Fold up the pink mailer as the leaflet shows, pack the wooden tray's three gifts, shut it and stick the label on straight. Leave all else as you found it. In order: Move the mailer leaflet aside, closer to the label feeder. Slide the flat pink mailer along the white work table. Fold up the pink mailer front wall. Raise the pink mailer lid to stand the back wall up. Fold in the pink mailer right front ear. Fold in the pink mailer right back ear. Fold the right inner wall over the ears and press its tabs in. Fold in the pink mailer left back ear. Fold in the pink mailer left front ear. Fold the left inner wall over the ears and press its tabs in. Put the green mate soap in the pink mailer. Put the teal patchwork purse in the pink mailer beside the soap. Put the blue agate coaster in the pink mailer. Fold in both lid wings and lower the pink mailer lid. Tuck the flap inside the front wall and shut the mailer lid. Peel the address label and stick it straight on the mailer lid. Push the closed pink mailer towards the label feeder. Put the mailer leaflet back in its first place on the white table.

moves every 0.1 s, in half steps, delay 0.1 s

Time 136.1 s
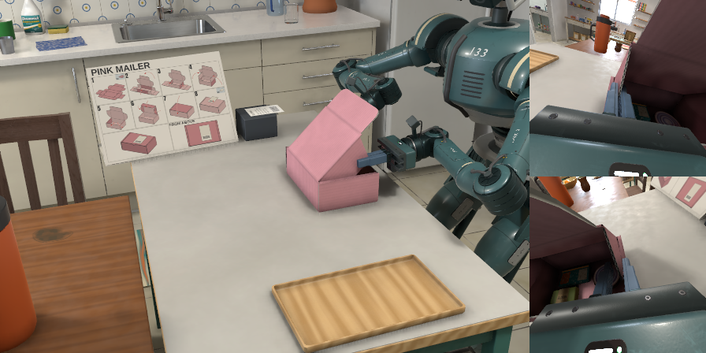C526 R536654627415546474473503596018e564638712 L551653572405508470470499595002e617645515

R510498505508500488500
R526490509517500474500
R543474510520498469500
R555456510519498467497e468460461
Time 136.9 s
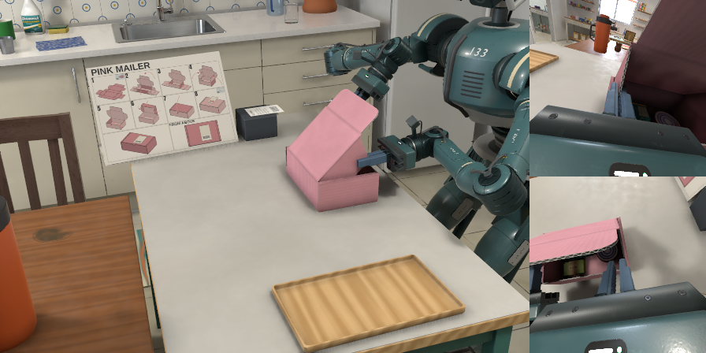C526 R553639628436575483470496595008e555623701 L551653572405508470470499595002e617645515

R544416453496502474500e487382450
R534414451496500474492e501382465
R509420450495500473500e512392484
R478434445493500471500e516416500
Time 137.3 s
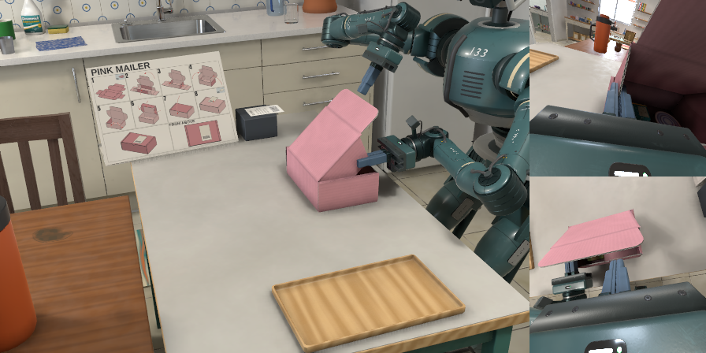C526 R561621618451585482470504595000e552598691 L551653572405508470470499595002e617645515

R451470447492500473500e510460502
R435518456493498480500e497512500
R453544474495498491500
R496544496494500502500
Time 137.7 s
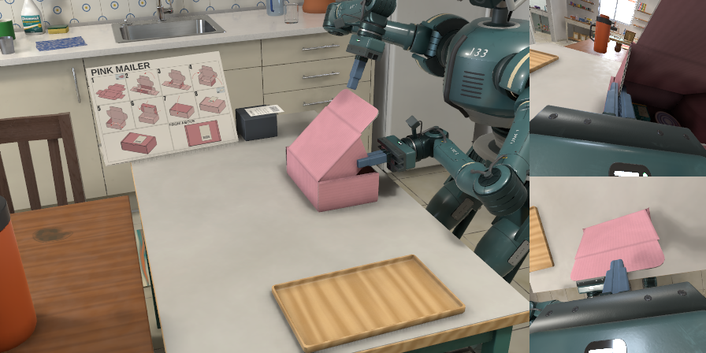C526 R551618608467592477472513595000e553588690 L551653572405508470470499595002e617645515

R525538507495500512500
R529538512495502515500
R521542508496502517500
R517548507496502517500
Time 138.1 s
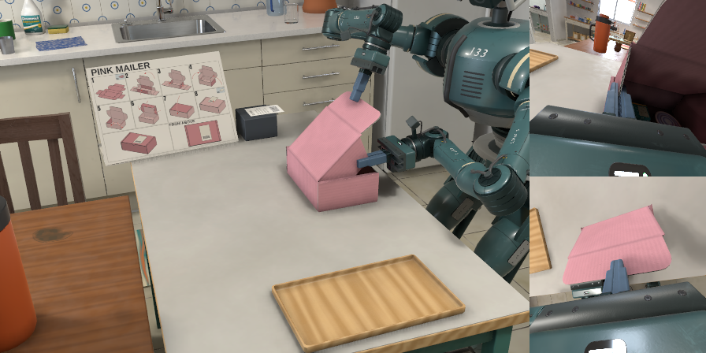C526 R555626609459587474471515595000e553593692 L551653573405508471471499596002e617645515

R511552504496502517500
R505552503496502517500
R497554500496502517500
R487554498496504514500
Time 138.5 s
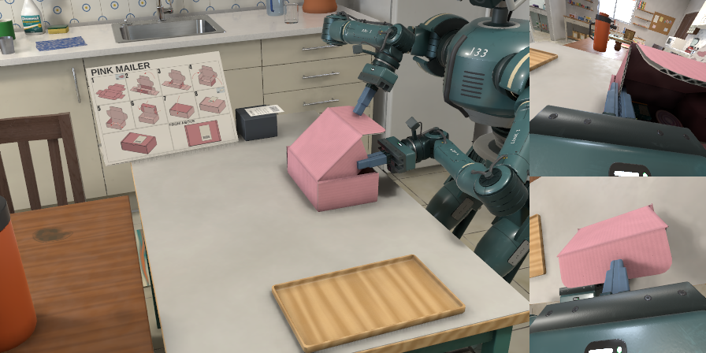C526 R557635609447580472471514595000e552597691 L551654573405508471471499596002e617645515

R487540498498502510500
R493522498
R497510500500500500500
hold
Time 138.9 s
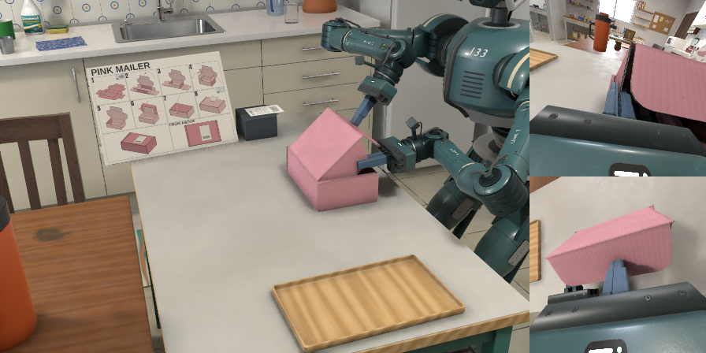C526 R555641609442576471471514595000e551601690 L551654573405508471471499596002e617645515

L499502499502500496516
R504496502e502492496
R508480503e503480495
R507478502 L519498507
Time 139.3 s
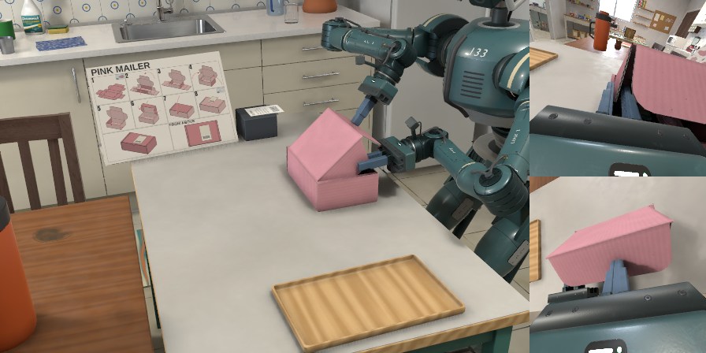C526 R556640609442576471471514595000e551600690 L551654572405510471471499596018e617645515

R503490500 L551494516
L562494512500496500500e519538513
R499500499 L548496497500492500500e528542513
L529500485500488500500e526534509
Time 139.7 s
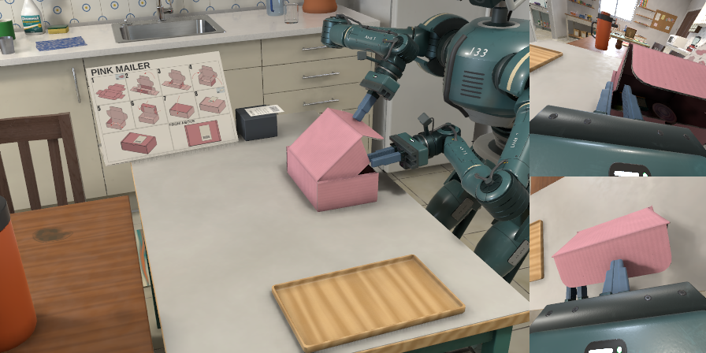C526 R557638609442576471471514595000e552598690 L561653575405510470469499595018e619649517

L514500480500488500496e521522506
L495510461504492496500e541510483
L473526433508500488497e566482447
L459528424513506481500e561452433
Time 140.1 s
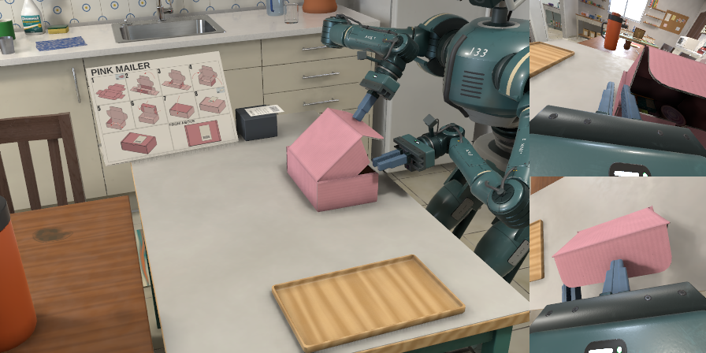C526 R557638609442576471471514595000e552598690 L562654568408513464463498593011e626654516

L456514435517510474500
L456498456520512471500
L460488476520512471497
L464480489520510469500
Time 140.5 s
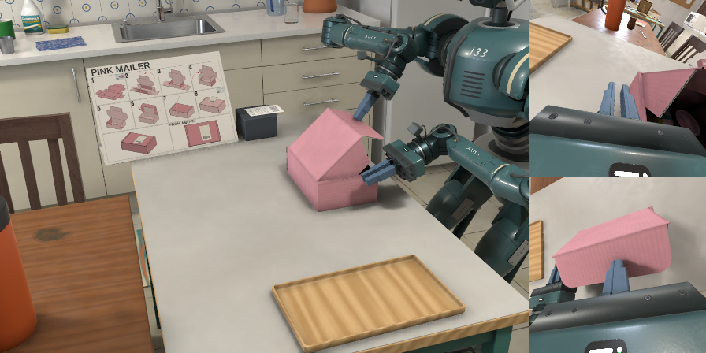C526 R557638609442576471471514595000e552598690 L553656556410534473469492595007e635643504

L466476501520510469500
L467474511522512470500
L468474518522512470493
L469474522520512469500e457464506
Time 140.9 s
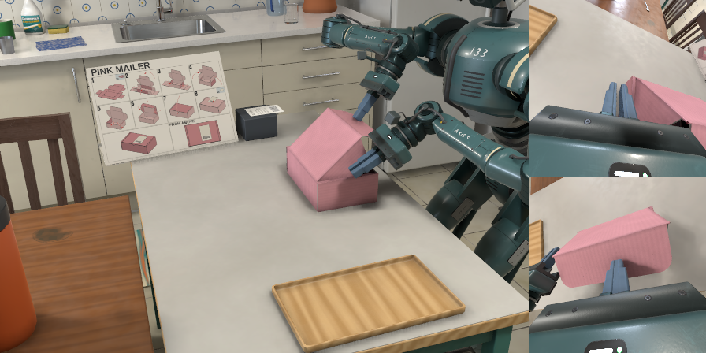C526 R557638609442576471471514595000e552598690 L545651556418556487474484595002e631634502

L469474528520512469500
L470474535522512470500
L469476541522510470500
L469478543519510470500
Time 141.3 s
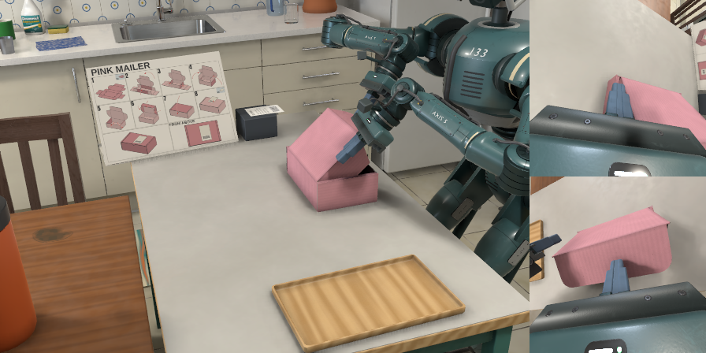C526 R557638609442576471471514595000e552598690 L538645562433574503477475594000e621628504

L467480548519512470500
L467484553522512470500
L467488556522510470500
L464496562520510471500
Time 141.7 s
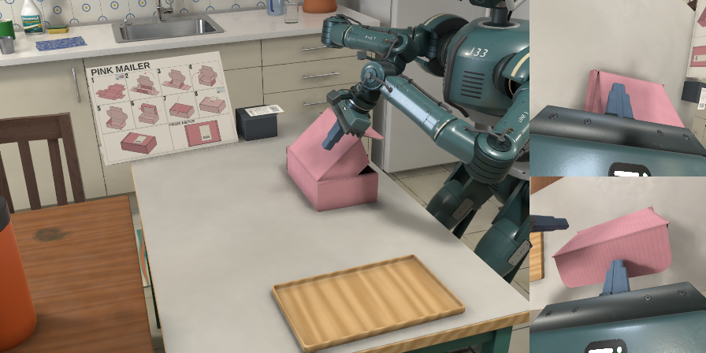C526 R557638609442576471471514595000e552598690 L531641573452585520478466591000e608625512

L462500569520510471500
L460510573519510470500
L457520578520510471500
L461530577517510474500
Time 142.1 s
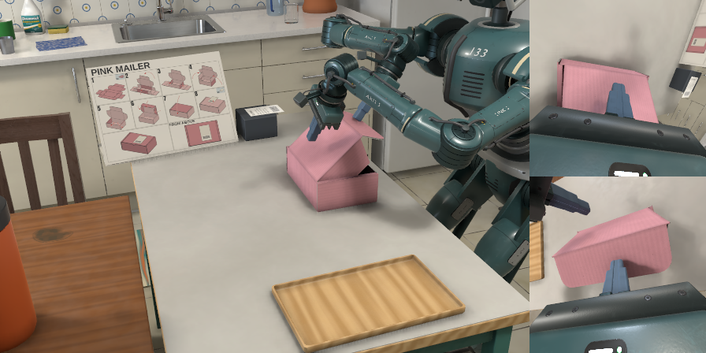C526 R557638609442576471471514595000e552598690 L523641588473589536476458587000e595623526

L471534563514508480500
L490534543509504489500
L509534522
L515524508
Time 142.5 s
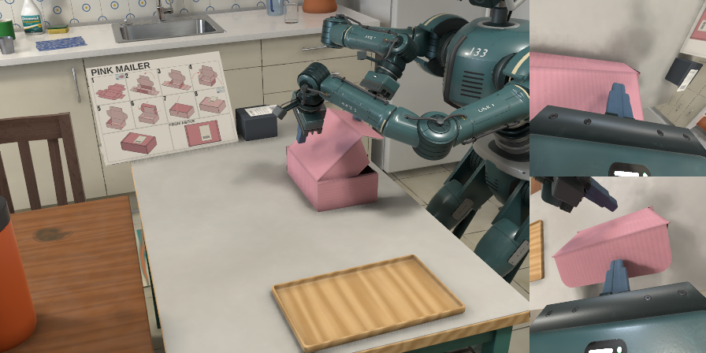C526 R557638609442576471471514595000e552598690 L519648600487588545475453585000e588624540

hold
L501502499
hold
hold
R500504500500502500500 L505506503
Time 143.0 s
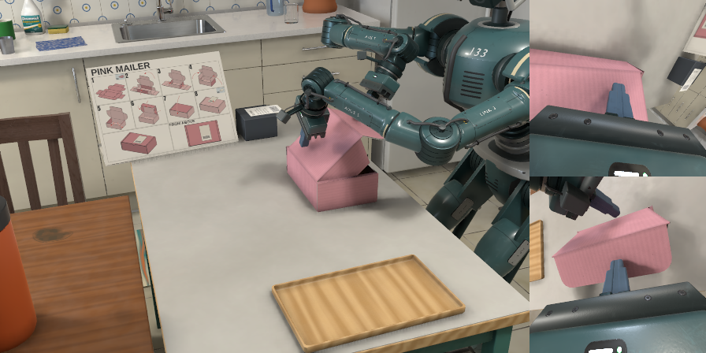C526 R557638609442576471471514595000e552598690 L520651600486588545475453585000e589626539

R503506500500504500500 L512514505500504500500
R499516499 L512516505
R495526497 L507510502
R488532495 L507508502
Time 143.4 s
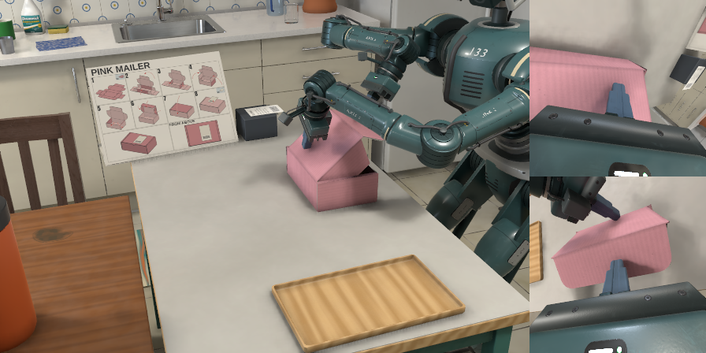C526 R557639609442576472473514595000e551599689 L522652601486588545476453585000e590628539

R485534492 L507508502e500496494
R485534492 L507510502e502500496
R485536492 L507512502e500504500
R485536495 L508514503
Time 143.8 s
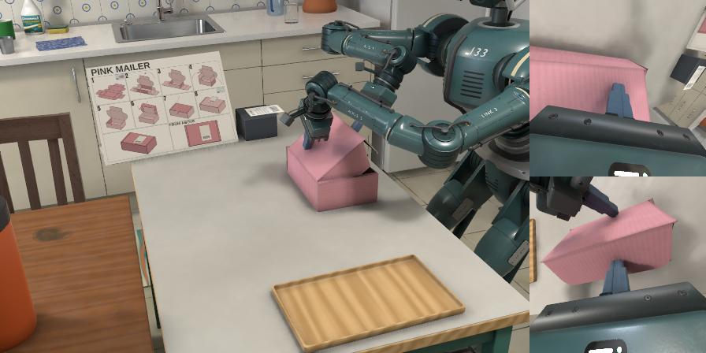C526 R555646609442576472473514595000e551603689 L523653601486588545476453585000e590628537

R486534493 L508516503
R490534498 L508518503
R499534501 L508524503
R501526501 L508524503
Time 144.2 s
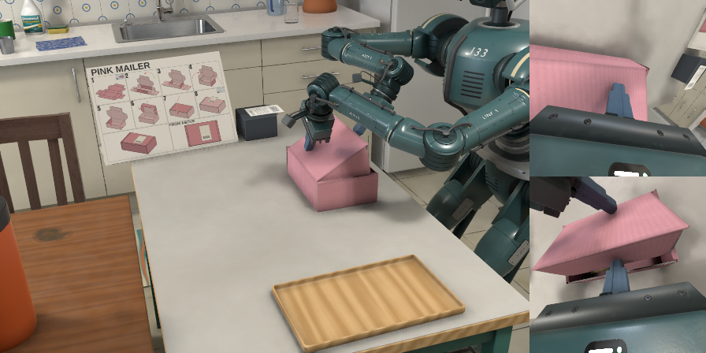C526 R554653608442576472473514595000e551607689 L523654601485588545477452585000e591629537

hold
R496502498
hold
hold
R499494501501500501500
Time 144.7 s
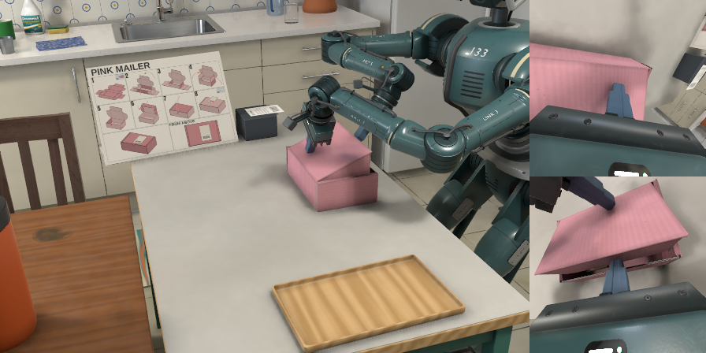C526 R555657608442577472473514595000e551610689 L524656601486588545477452585000e591630537

R515476508504498504500e498476489 Le501506501
R530452516509494508510
R514432522518490511508 L503518503500502497500
R484426527526486514508 L504526502
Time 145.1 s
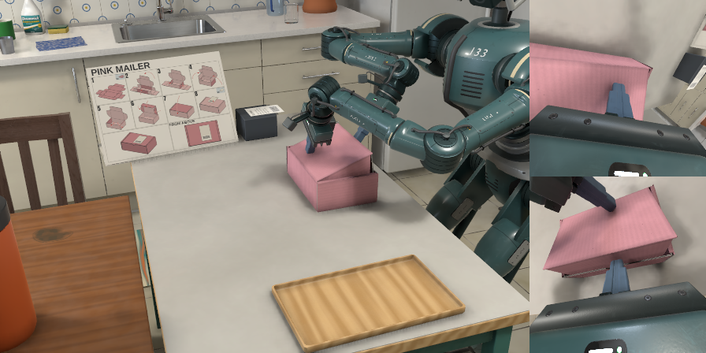C526 R558652610441576473470510595002e551605687 L524656601486588545477452585000e591630537

R461436534527484516500 L501530501
R451452544527484516503 L501522501
R443470550527484516500e516468560 L515494505
R437484556529484515503e518478569 L536470511
